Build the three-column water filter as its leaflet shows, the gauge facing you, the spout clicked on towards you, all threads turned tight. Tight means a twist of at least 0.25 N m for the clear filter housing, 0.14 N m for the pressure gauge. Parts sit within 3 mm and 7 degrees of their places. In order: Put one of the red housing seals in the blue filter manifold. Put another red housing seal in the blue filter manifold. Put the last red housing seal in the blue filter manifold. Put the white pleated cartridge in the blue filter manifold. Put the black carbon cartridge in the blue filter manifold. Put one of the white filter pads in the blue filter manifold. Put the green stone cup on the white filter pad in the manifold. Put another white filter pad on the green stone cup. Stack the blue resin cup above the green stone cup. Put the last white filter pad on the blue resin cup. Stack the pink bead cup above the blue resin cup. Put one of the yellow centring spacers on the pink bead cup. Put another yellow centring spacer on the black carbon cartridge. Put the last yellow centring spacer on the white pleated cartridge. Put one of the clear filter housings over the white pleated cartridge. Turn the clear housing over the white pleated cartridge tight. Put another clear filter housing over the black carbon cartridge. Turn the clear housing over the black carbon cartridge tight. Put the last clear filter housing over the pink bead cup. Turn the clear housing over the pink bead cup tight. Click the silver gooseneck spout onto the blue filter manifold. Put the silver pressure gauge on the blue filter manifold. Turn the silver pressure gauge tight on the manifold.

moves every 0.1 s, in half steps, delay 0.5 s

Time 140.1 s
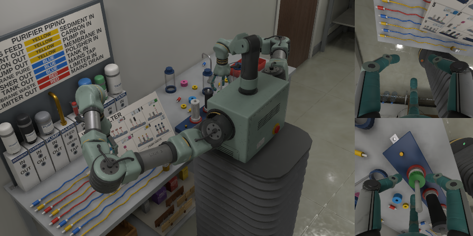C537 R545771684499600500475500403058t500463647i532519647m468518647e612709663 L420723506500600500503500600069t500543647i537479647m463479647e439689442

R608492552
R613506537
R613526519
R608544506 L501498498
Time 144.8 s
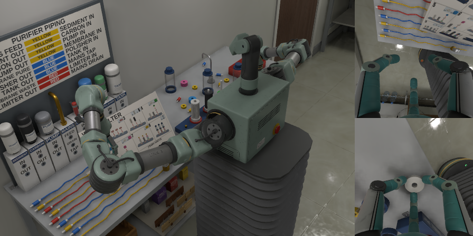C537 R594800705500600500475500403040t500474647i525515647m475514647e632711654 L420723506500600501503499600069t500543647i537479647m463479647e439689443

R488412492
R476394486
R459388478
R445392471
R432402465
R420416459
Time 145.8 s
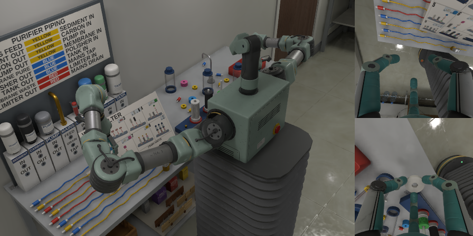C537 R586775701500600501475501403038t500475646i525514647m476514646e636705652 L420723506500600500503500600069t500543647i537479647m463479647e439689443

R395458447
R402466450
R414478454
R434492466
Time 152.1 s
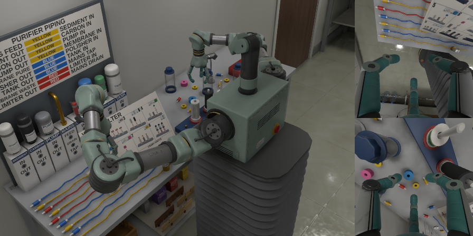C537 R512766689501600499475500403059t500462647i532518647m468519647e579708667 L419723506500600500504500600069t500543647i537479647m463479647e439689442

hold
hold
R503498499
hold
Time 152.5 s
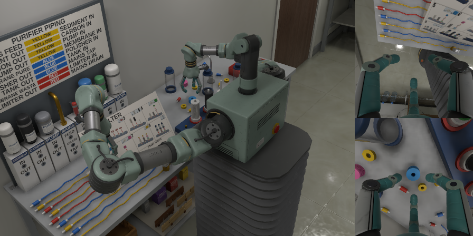C537 R503783691501600500475500403059t500462647i532518647m468519647e569717665 L419723506500600501503499600069t500543647i537479647m463479647e439689442

hold
hold
R504512502
R504528502
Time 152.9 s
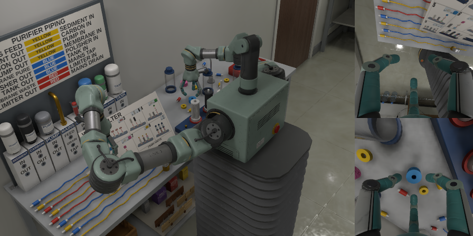C537 R503787691500600500475500403059t500462647i532518647m468519647e568719664 L420723506500600501503499600069t500543647i537479647m463479647e439689442

R504546500
R503552499
R503544499
R503532499
R503516499
hold
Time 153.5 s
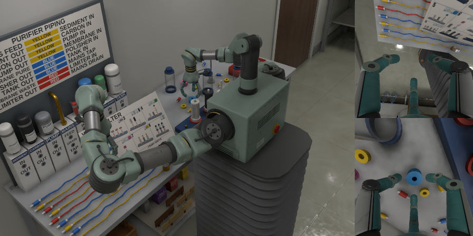C537 R503790692500600500475500403059t500462647i532518647m468519647e568720664 L420723506500600501503499600069t500543647i537479647m463479647e439689442

hold
hold
Rt500505500i496498500m504498500
Rt500512500i490494500m511494500
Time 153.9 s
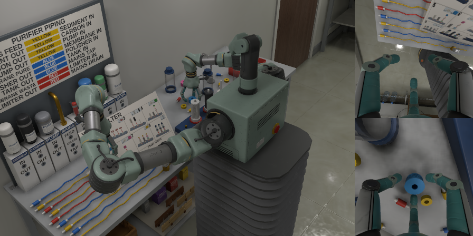C537 R503798692500600500475500403059t500462647i532518647m468519647e566725662 L420723506500600500503500600069t500543647i537479647m463479647e439689442

Rt500512500i490494500
Rt500511500i490494500m510494500
Rt500503499i496498499m504498499
Rt500505497i493496496m507496496
R503494499t500508496i489494494m511493494
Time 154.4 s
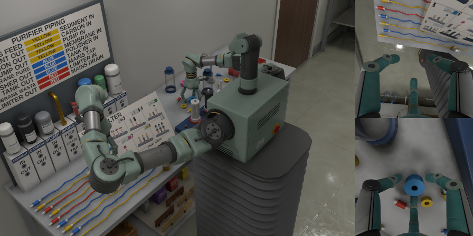C537 R503799692500600500475500403052t500467647i529517647m471517647e566726662 L420723506500600501503499600069t500543647i537479647m463479647e439689442

R503478499i489494495m511494495
R504454497i490495496m510495496
R508426497
R513404495
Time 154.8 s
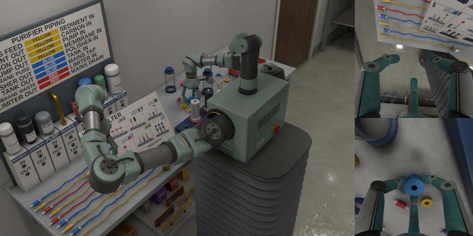C537 R503799692500600500475500403039t500473647i524514647m476514647e566726662 L420723506500600501503499600069t500543647i537479647m463479647e439689442

R526390493
R537386487
R554390484
R568398479
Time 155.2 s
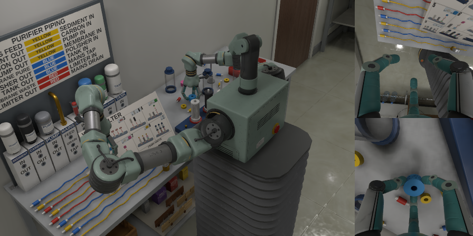C537 R504792692500600500475500403038t500474646i523513646m477513646e568722664 L419723506500600500503500600069t500543647i537479647m463479647e439689442

R583412476
R596426471
R604440468
R607450467
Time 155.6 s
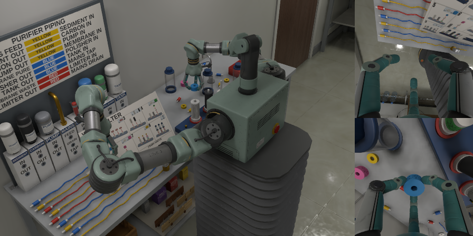C537 R508775690500600501475501403038t500474646i523513646m477513646e574714666 L420723506500600501503499600069t500543647i537479647m463479647e439689442

R596464471
R580476477
R555496482i491494497
R534508490
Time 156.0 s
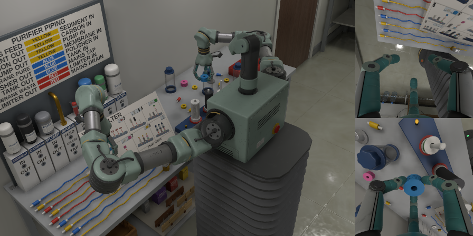C537 R526758685500600501475501403038t500474646i523513646m477513646e594703667 L420723506500600501503499600069t500543647i537479647m463479647e439689442

R516510494
hold
hold
hold
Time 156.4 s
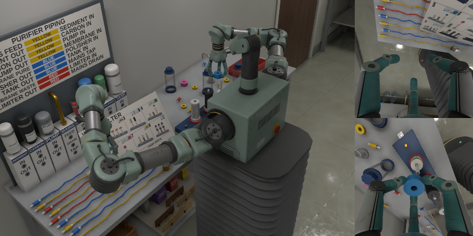C537 R541753681500600501475500403038t500474646i523513646m477513646e609702664 L420723506500600500503500600069t500543647i537479647m463479647e439689442

hold
hold
hold
R503512499
R503524499
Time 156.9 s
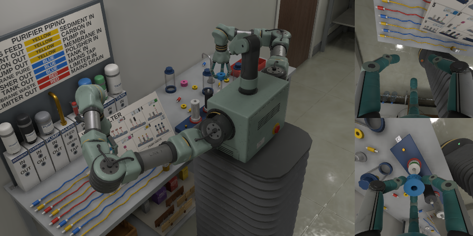C537 R543755680500600500475500403038t500474646i524513646m477513646e611702663 L420723506500600500503500600069t500543647i537479647m463479647e439689442

R504532497
R503532499
R501544498
R501556498
R501564498
R503562499
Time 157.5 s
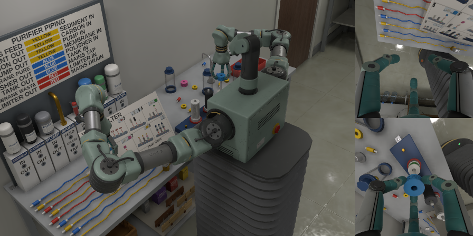C537 R543758680500600500475500403038t500474646i524513646m477513646e611704663 L420723506500600500503500600069t500543647i537479647m463479647e439689442

R503550499
R503532499
R501514498
hold
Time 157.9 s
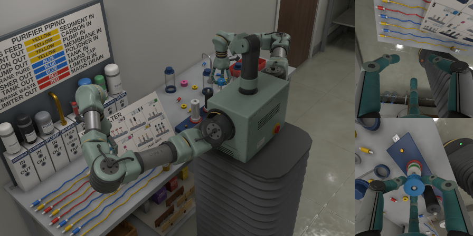C537 R543765680500600500475500403038t500474646i524513646m477513646e611707663 L420723506500600500503500600069t500543647i537479647m463479647e439689442

hold
Rt500505498i493496497m508497497
Rt500502499i497499499m503499499
Rt500499500i501500500m499500500
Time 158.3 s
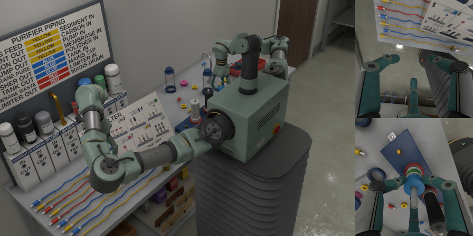C537 R543775680500600500475500403038t500474646i524513646m477513646e611710663 L420723506500600500503500600069t500543647i537479647m463479647e439689442

Rt500498500i502501500m498501500
Rt500497500i503502500m497502500
Rt500496500i504502500m496502500
Rt500492500i506504500m494504500
hold
Rm496502500
hold
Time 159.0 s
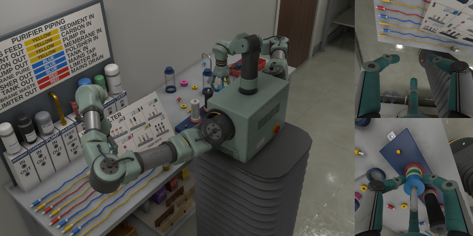C537 R543776680500600500475500403042t500471646i526514646m475514646e611711663 L420723506500600500503500600069t500543647i537479647m463479647e439689442

hold
R503496499
R503492499
R503476499
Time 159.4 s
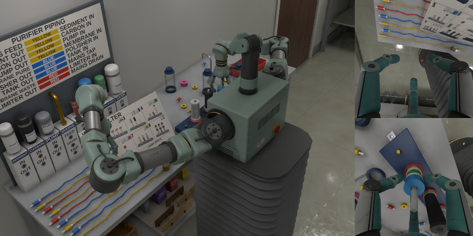C537 R543776680500600500475500403056t500464646i532518646m469518646e611711663 L420723506500600500503500600069t500543647i537479647m463479647e439689442

R501454498
R503422499500502500500
R505398503500506500500
R513392506500520500500
R517400511500534500500
R523408513500552500500
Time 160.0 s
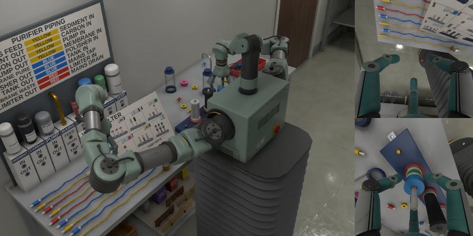C537 R543774680500600500475500403057t500463646i532518646m468518646e611709663 L420723506500600500503500600069t500543647i537479647m463479647e439689442

R525412517500564500500
R527410518500574500500
R527410518500576500500
R526412515498570499500
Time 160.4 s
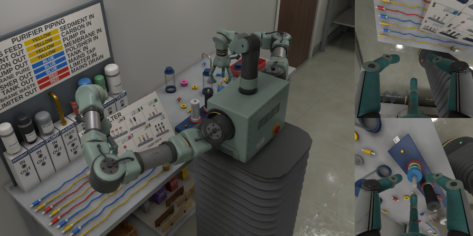C537 R544757681500600500468500405057t500463646i532518646m468518646e612703663 L420723506500600500503500600069t500543647i537479647m463479647e439689442

R523420513498558499500
R519436511500542500500
R514452509500528500500
R509472504e496478498
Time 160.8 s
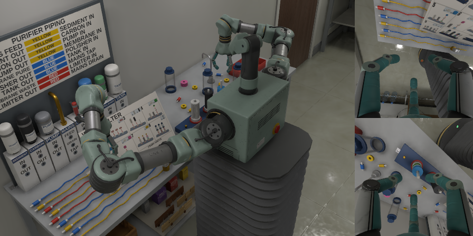C537 R548741684500600500433500426057t500463646i532518646m468518646e614697662 L420723506500600500503500600069t500543647i537479647m463479647e439689442

hold
R503494499
hold
hold
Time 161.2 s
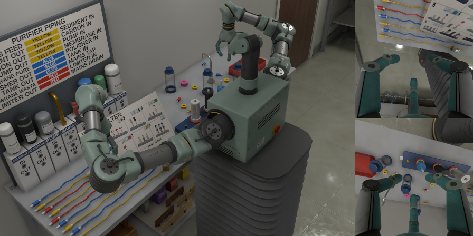C537 R552727687500600500412500453057t500463646i532518646m468518646e614692662 L420723506500600500503500600069t500543647i537479647m463479647e439689442

hold
B500499503
B499497510
B498495517
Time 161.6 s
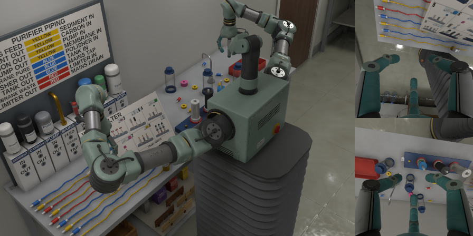C537 R553725687500600500410500457057t500463646i532518646m468518646e614690662 L420723506500600500503500600069t500543647i537479647m463479647e439689442

B498493524
B497491531
B496489538
B496487544
B496485550
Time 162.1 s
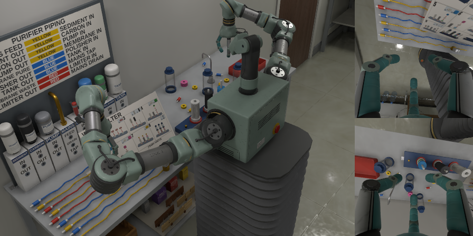C537 R550725688500600500411500455057t500463646i532518646m468518646e611690664 L421723504500600500502500600069t500543647i537479647m463479647e442689440

B496483556
B495481562
B494480567
B494479571
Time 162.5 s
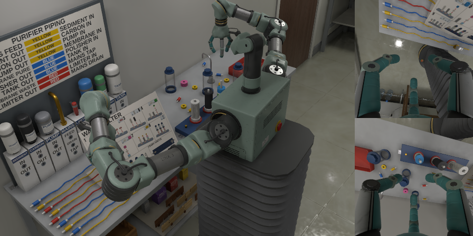C537 R541725688500600500415500448057t500463646i532518646m468518646e604690669 L426723495500600500494500600069t500543647i537479647m463479647e452689433

B494478575
B494477578
B494476581
B494475584
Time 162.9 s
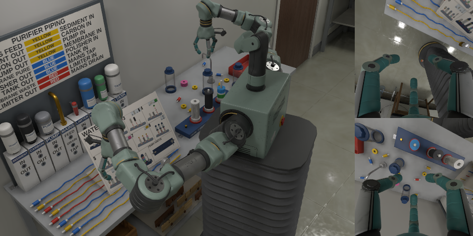C537 R521725688500600500424500435057t500463646i532518646m468518646e587690679 L439723478500600500478499597069t500543647i537479647m463479647e474689422

B493474586
B493474587
B493474587
B494474587
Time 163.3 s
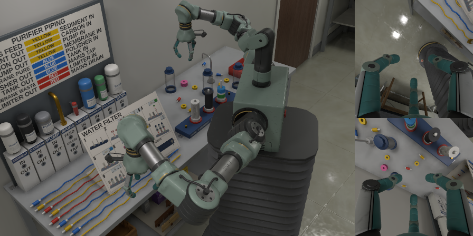C537 R492725681500600500442500418057t500463646i532518646m468518646e554690689 L464723458500600500454499589069t500543647i537479647m463479647e516689411

B494474586
B494474585
B493475584
B493476581
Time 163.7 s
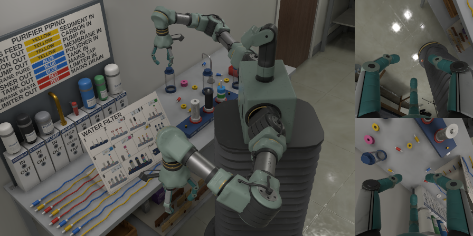C537 R468725669500600500462500408057t500463646i532518646m468518646e531690690 L490723445500600500436499577069t500543647i537479647m463479647e546689410

B494477578
B494477574
B494479571
B495480566
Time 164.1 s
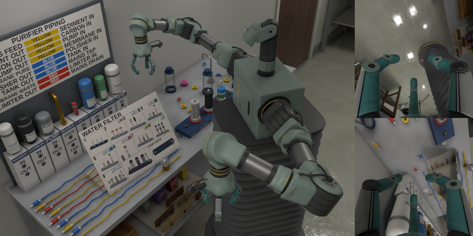C537 R442725646500600500489500401057t500463646i532518646m468518646e493690683 L526723437499600500417499556069t500543647i537479647m463479647e594689422

B496482561
B495483555
B495485550
B496487544
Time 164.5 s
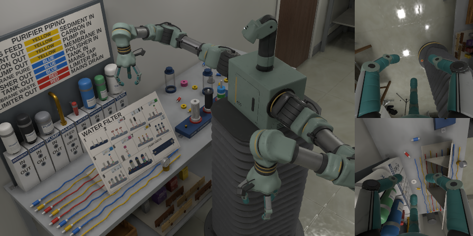C537 R427725623500600500512500401057t500463646i532518646m468518646e468690671 L555723439499600500407499536069t500543647i537479647m463479647e625689439

B497489537
B498491530
B498493523
B498496516
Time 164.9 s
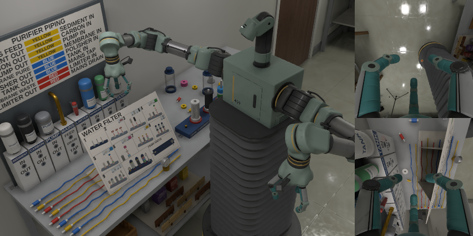C537 R419725606500600500527500404057t500463646i532518646m468518646e455690661 L575723444499600500402500521069t500543647i537479647m463479647e641689452

B499498509
hold
hold
hold
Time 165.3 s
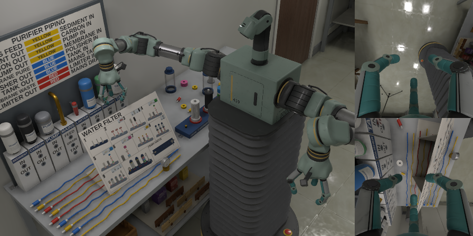C537 R415725592500600500539500408057t500463646i532518646m468518646e444690650 L590723450499600500400499509069t500543647i537479647m463479647e655689466

hold
hold
R501504522500504500500
R501514542500510500500
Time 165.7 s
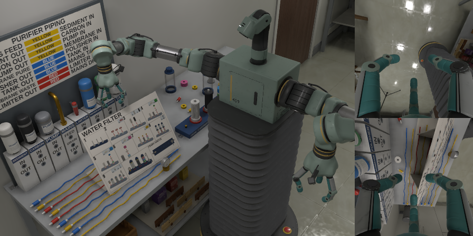C537 R415725589500600500541500409057t500463646i532518646m468518646e442690649 L593723451499600500400499506069t500543647i537479647m463479647e657689468

R493528569500524500500
R483540582500536500500
R465550578500548500500
R449556560500552500500
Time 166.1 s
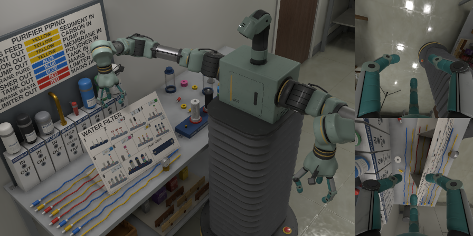C537 R415725589500600500541500409057t500463646i532518646m468518646e442690649 L593723451500600500400500506069t500543647i537479647m463479647e657689468

R431566531500552500500
R421574506502548501500
R425586486501538503500
R437594480501526503500
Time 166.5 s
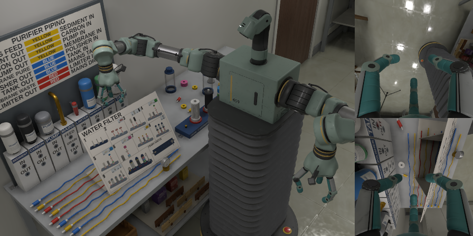C537 R414730599500600500529500404057t500463646i532518646m468518646e446694657 L593723451499600500400499506069t500543647i537479647m463479647e657689468

R461602485
R482610492499504502500
R496616498
R500620500
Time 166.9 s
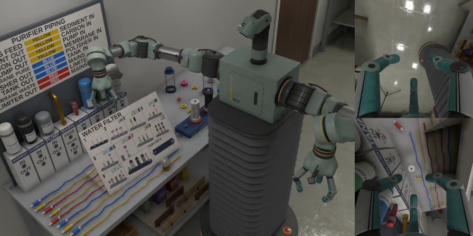C537 R400744606501600500494500400057t500463646i532518646m468518646e445700656 L593723451500600500400500506069t500543647i537479647m463479647e657689468

R502614501
R503602499
R502578501
R502554501
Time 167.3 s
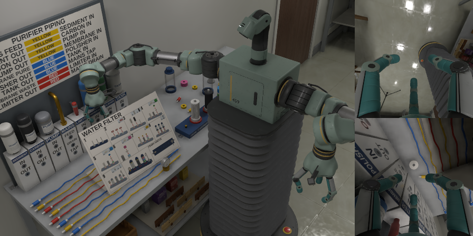C537 R393763603500600501485501401057t500463646i532518646m468518646e443707653 L592723451500600500400500506069t500543647i537479647m463479647e657689468

R502526501
hold
hold
hold
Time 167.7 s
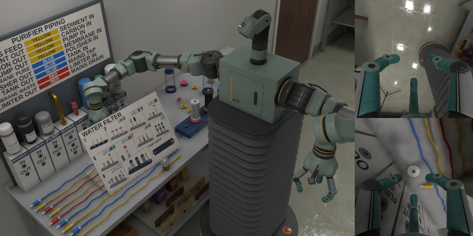C537 R393784603500600500486500401057t500463646i532518646m468518646e443714651 L593723451500600500400500506069t500543647i537479647m463479647e657689468

hold
R501498503
hold
hold
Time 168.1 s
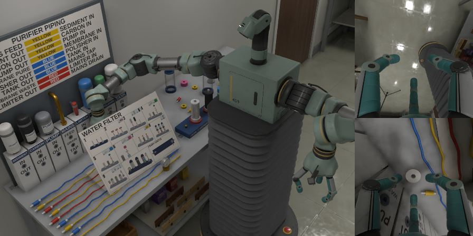C537 R393789603500600500486500401057t500463646i532518646m468518646e443716651 L593723451500600500400500506069t500543647i537479647m463479647e657689468

R504516502
R505534502498502499500
R504550502
R502550501
R502540501
R502526501
hold
R502502501500500500500
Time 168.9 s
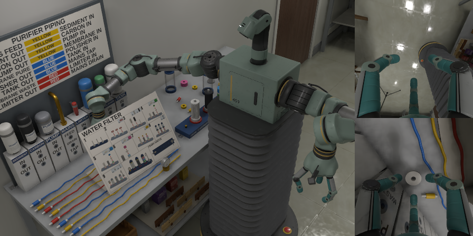C537 R393794603500600500485500401057t500463646i532518646m468518646e443718650 L593723451500600500400500506069t500543647i537479647m463479647e657689468

Ri500501501m499501501
Rt500499501
hold
hold
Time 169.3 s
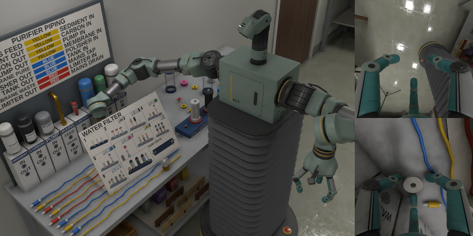C537 R393800603500600500485500401057t500463646i532518646m468518646e443721649 L593723451500600500400500506069t500543647i537479647m463479647e657689468

Rm499502501
R501504503i500502501
hold
R503506503i501502501
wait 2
R502506501t500505500i496499500m504499500
Rt500512500i489494500m511494500
Rt500513500
Rt500505500i495497500m505497500
Rt500505498i495497498m506497498
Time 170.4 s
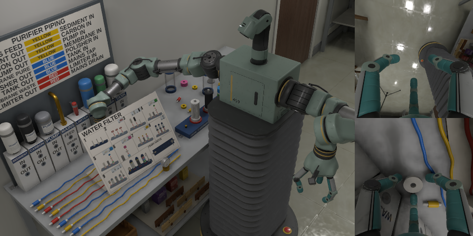C537 R393800603500600499485499401057t500463647i532518647m468518647e443721649 L593723451499600500400499506069t500543647i537479647m463479647e657689468

Rt500506498i493496497m507496497
R503504503t500506498
R503484503i493496498m507496498e499486502
R503458503
R502420501
